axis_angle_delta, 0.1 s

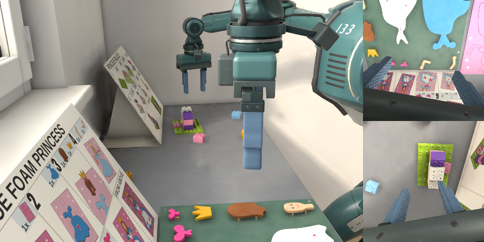R 501 -404 136, 1 0 -100, 85 53 0, 52. L 287 384 269, 0 0 -100, 0 100 0, 110. Base. Camera 281 865 461, 20 -93 -32, -98 -19 -4

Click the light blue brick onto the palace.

right position: -4.1 -3.1 -0.6; rotation: -0.01 0.04 1.00 12.5
left position: 0.0 0.0 0.0
base: 0.0 0.0 0.0
